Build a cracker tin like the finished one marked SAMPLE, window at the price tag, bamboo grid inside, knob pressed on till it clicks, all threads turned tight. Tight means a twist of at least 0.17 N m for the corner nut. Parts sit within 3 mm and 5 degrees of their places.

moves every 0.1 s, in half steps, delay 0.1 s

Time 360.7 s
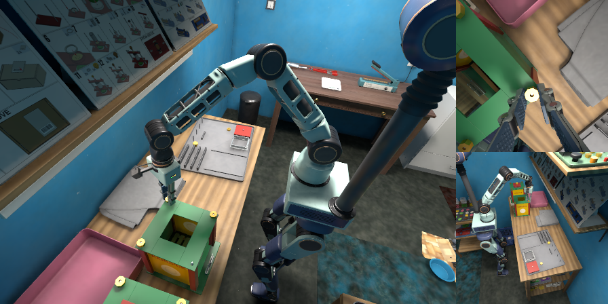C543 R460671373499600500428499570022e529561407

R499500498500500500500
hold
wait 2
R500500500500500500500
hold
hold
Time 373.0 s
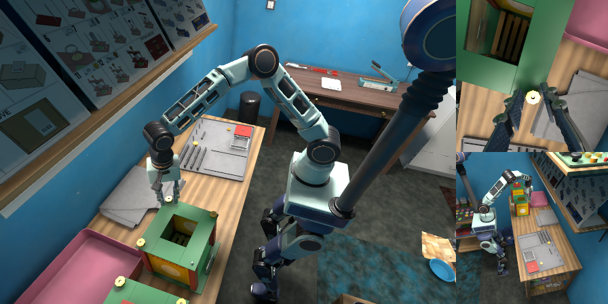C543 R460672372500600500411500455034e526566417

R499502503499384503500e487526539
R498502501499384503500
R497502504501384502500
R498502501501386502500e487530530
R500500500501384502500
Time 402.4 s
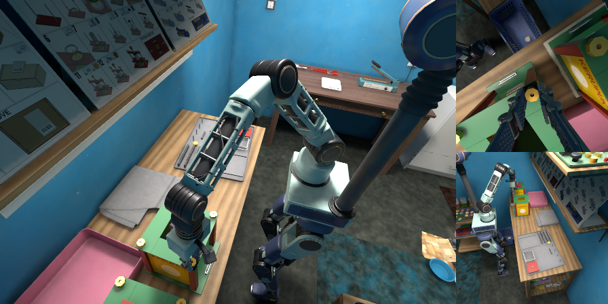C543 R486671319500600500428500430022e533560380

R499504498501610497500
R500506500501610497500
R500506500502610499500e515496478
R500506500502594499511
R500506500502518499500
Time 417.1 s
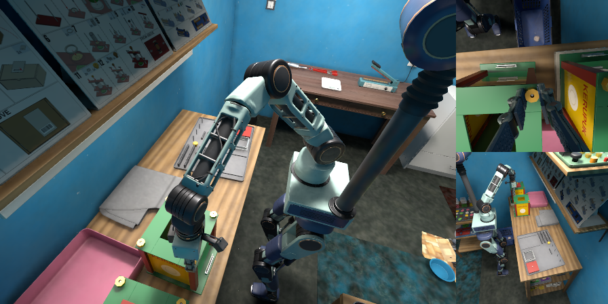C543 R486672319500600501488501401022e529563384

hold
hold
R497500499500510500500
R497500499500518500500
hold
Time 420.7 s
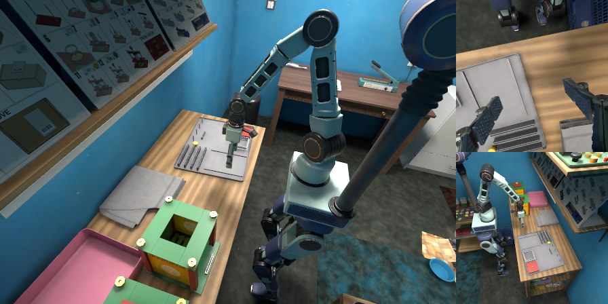C543 R520686447500600499479499402109e570546436

R524538624e504534571
R526538624e507538571
R525538623e508542570
R524540624e513548570
R525540625e514552568
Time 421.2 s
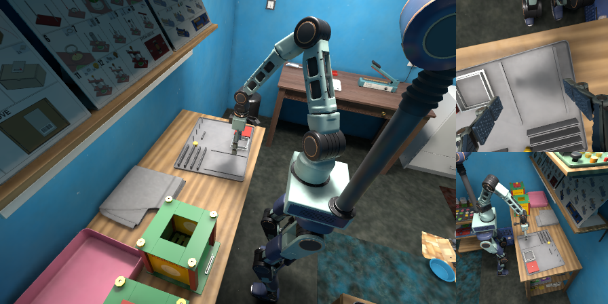C543 R527696480500600498479498402109e573557457

R524538621e516554564
R524536616e516554559
R520534605e516552551
R514524577e510540535
R508516548e506524519
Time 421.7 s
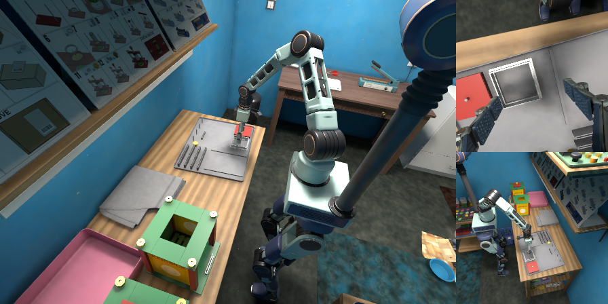C543 R534706510500600498479498402109e577572472

R502506521
R498502505503500501500
hold
hold
R500508500
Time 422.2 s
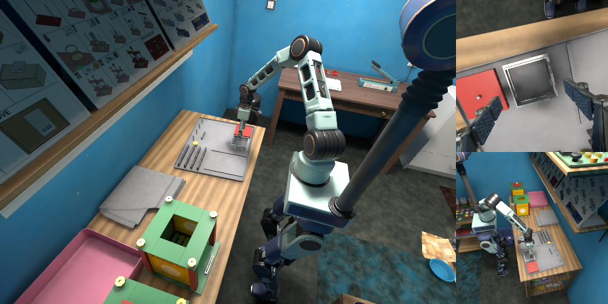C543 R535707514500600499479499402109e578573473

R500522500
R501540502
R501552502502498499500
R500552500
R500544500
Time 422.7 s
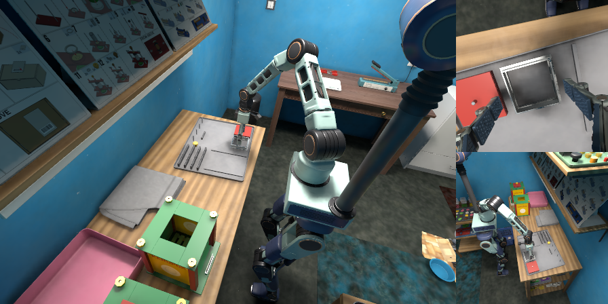C543 R535717515500600500480500402109e574580477

R500528500
R500518500
hold
hold
hold
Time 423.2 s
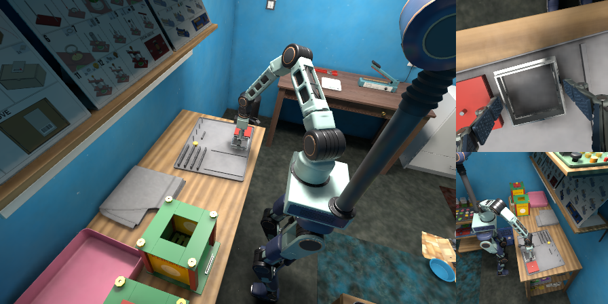C543 R535723515500600500480500402109e573583479

R500500500501500502478
hold
hold
R500500500
hold
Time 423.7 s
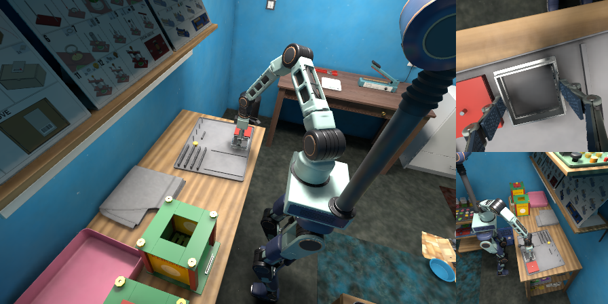C543 R535723515500600501480501402094e573582478

hold
hold
R500500500500500500490
hold
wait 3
R500480500
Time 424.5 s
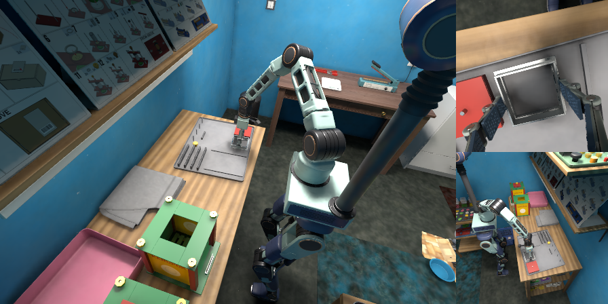C543 R535723515500600501480500402093e573582478

R497458490
R484446454499502498500
R470448414
R459448390499502498500e474436444
R458450384498502501500
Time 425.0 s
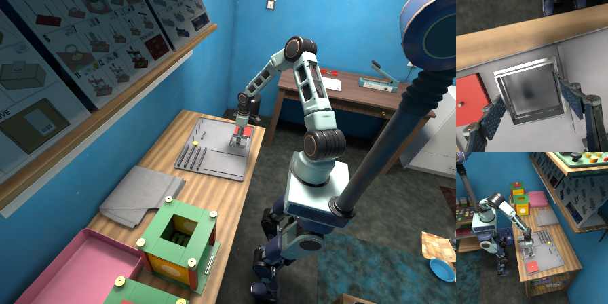C543 R530711502500600501479501402093e570568468

R461452385498502501500
R457450382
R457450382497502499500
R458450384497502499500
R458452384497502499500
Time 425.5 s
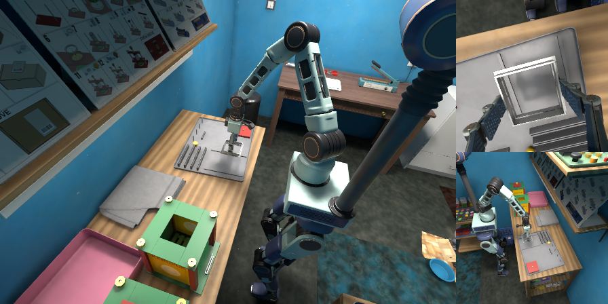C543 R519697470500600501477501403093e563554448

R457452382
R457450382500502500500
R457450382
R458452384497502499500e501480447
R458452384497504499500e502484453
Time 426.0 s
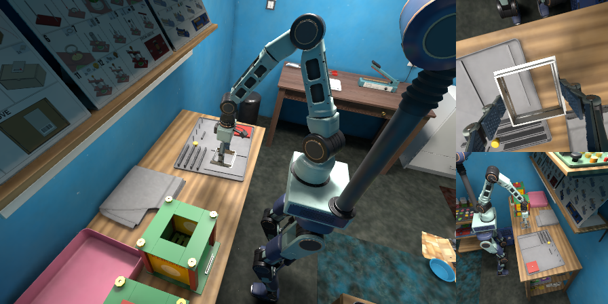C543 R507684438499600502475502403093e561545428

R458450384
R457450382498502501500
R457452382498502501500
R458456384
R458462384498502501500
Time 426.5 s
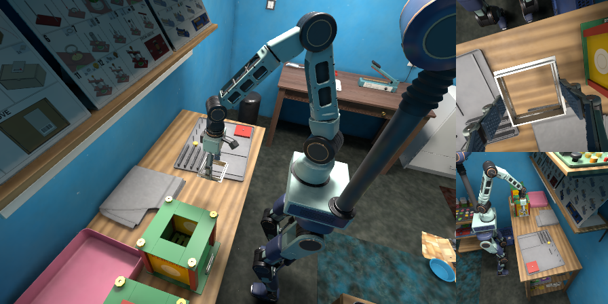C543 R495671407499600502472502404093e560543416

R459470381
R458480380498502501500e452518478
R455490379
R456502381498502501500
R458510380498504501500
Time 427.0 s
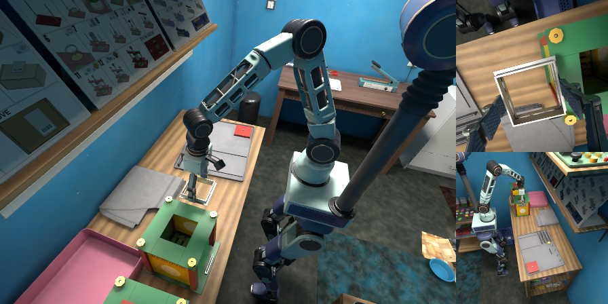C543 R483665374499600502470502405093e546548407

R459512386
R462512396498502501500
R472510422
R484508454e474522482
R494502481
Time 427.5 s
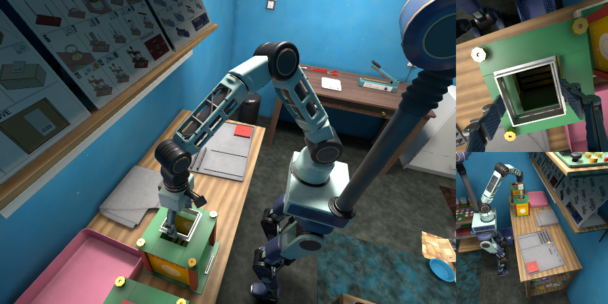C543 R473668347499600502468502405093e532558396

hold
hold
R500500500
hold
R500500500499500503500
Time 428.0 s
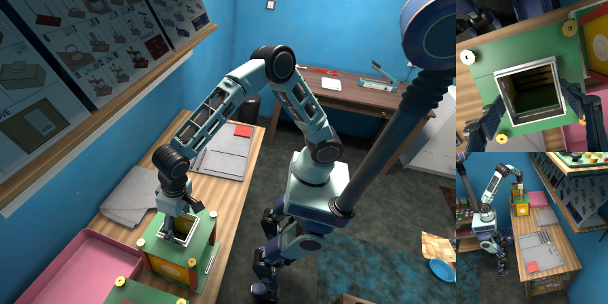C543 R472668346498600502468501405093e532558396

R501500502497500506500
R501502502496500509500
R501502502496500509500
R500504500498500505500
R500506500499500503500
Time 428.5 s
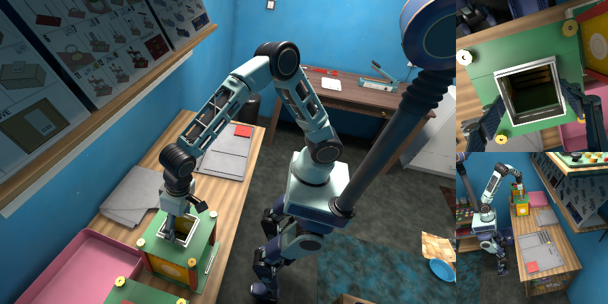C543 R473669346492600499468496405093e535555397

R500506500
R504504503
R504504503501500497500
R503504501503500496500
R500506500505500493500
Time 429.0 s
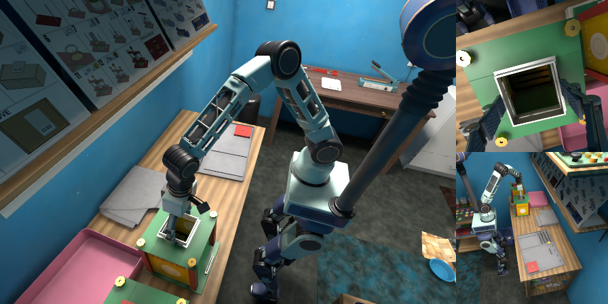C543 R473670346493600499468497405093e534556397

R497508499504500491500
R497510499
R498508501501500497500
R500504500
hold
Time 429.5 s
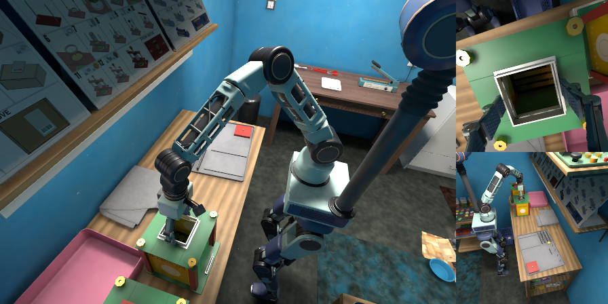C543 R473672346498600502468501405093e531559396

hold
R500502500498500501513
hold
hold
R500498500500500500500
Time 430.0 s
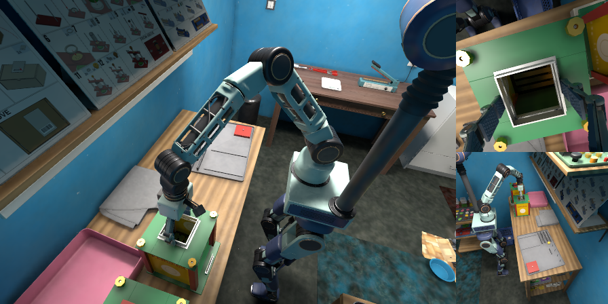C543 R473672346498600502468501405106e531559396

hold
hold
hold
R499474503
R499450514500504500500
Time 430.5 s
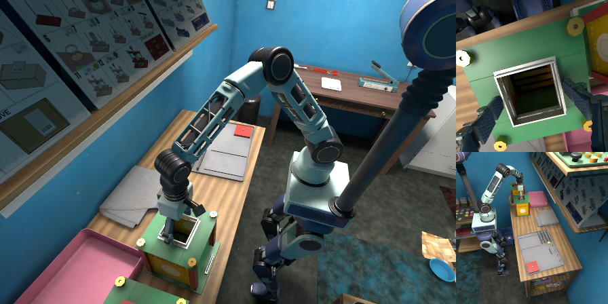C543 R473670346498600502468501405106e532558396

R498456560500516500500
R496478607500526500500
R494490633499532498500
R494496635497534499500
R494506633500532500500e525488550
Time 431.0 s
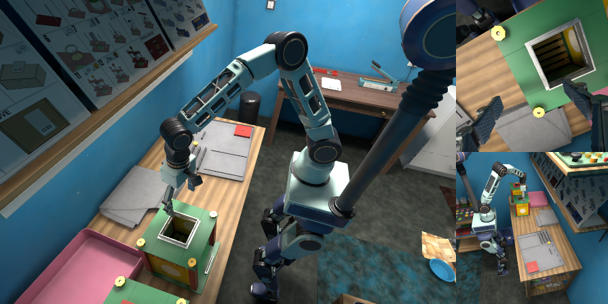C543 R472663374498600501447499415106e542551407

R495516634500532500460
R494528633500534500460
R495538630500534500460
R495546625501534497460
R496550627501534497460
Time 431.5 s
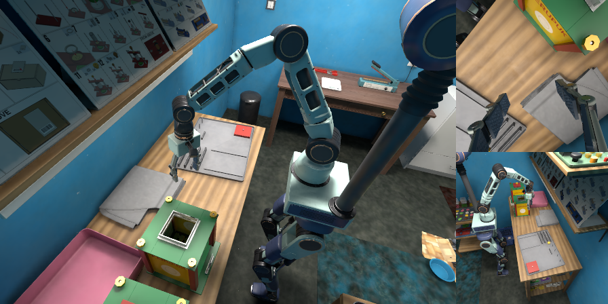C543 R471672410499600500423499437071e543552419

R496550627500534500471
R497550629501534502500e486528553
R495550625501534502500
R495550625500534500500
R496552627500534500500
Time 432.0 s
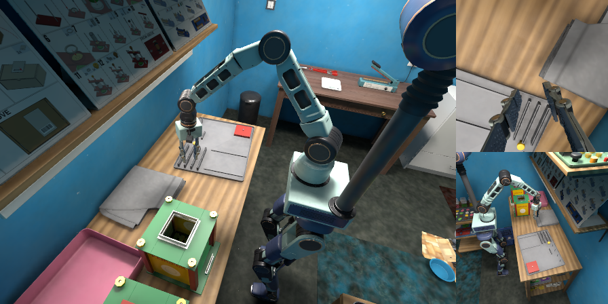C543 R470686444499600500406499465042e538561434

R495550625500532500500
R496550627502532499500
R495550625502534499500e484560559
R497552629501534502500
R497552629501534502500
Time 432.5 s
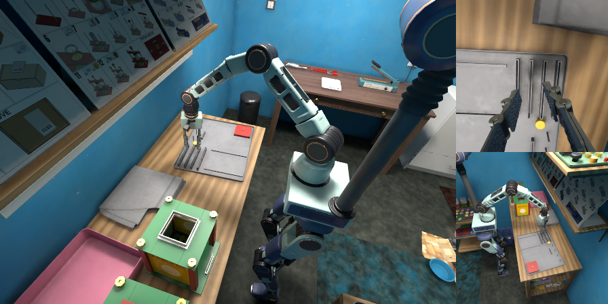C543 R470700479500600499400500496042e533577450

R496550623501532502500
R494544608501530502500
R499532582503522501500
R500520550503514501500
R498508522
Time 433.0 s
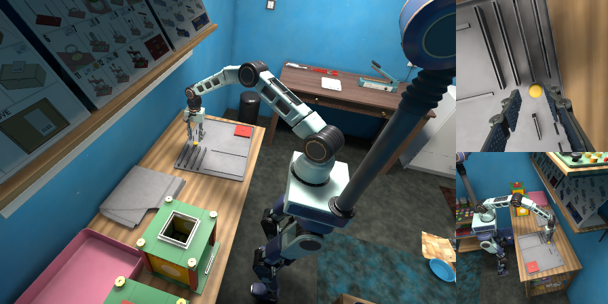C543 R469710505500600500402500520042e530595461

hold
hold
R499500498500500500500
hold
hold
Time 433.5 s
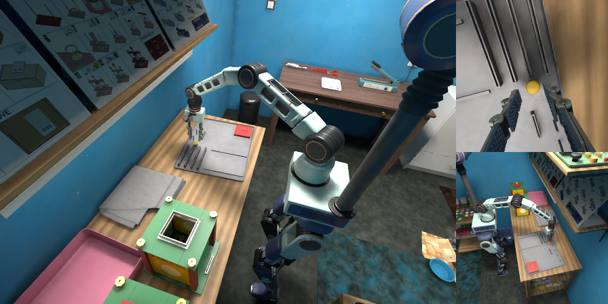C543 R469710505500600500402500520042e530596461

R498514501
R499530503
R500544504
R499544507
R499536503
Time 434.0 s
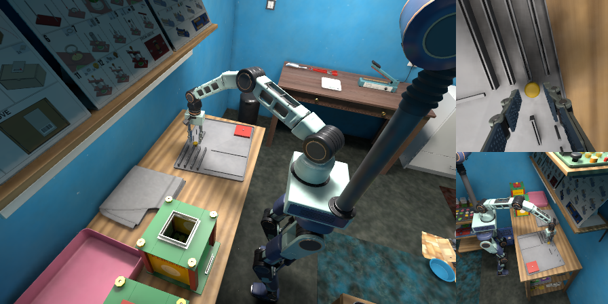C543 R469718506500600500402500520042e529602462

R500522500
R500508500
hold
R500500500500500500474
hold
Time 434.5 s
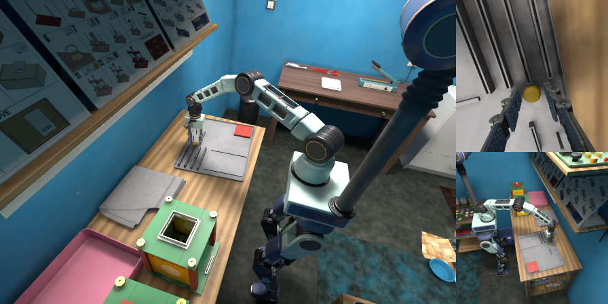C543 R469721506500600500402500520039e528604462

R500500500
hold
hold
hold
hold
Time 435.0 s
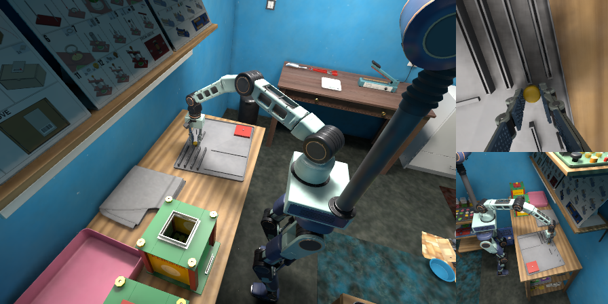C543 R469721506500600500402500520028e528604462

hold
R501482502
R507464505
R541466521
R576480541
R597490554e561464537
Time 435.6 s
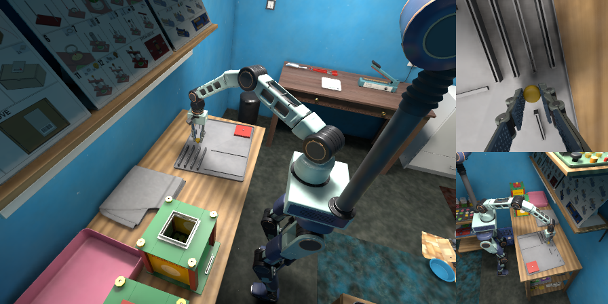C543 R478715511500600500402500520028e534596464

R607494558e567470539
R609496559e564474534
R609496559e563480532
R609496559
R612498560
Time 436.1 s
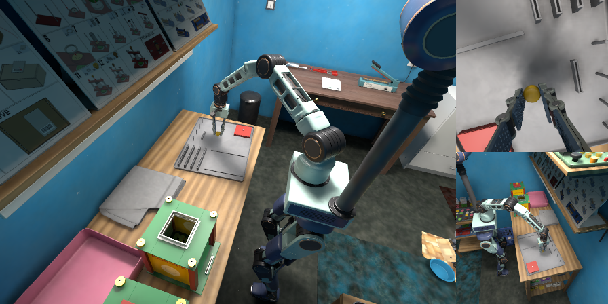C543 R508714527500600499402500520028e552590474

R610496561502500499500
R607496558
R600496555
R590498549
R567498536
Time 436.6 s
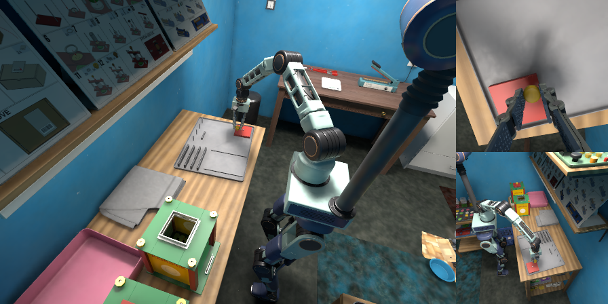C543 R536713542500600500402500520028e568589481

R542500523
R519500510
hold
hold
hold
R497502499
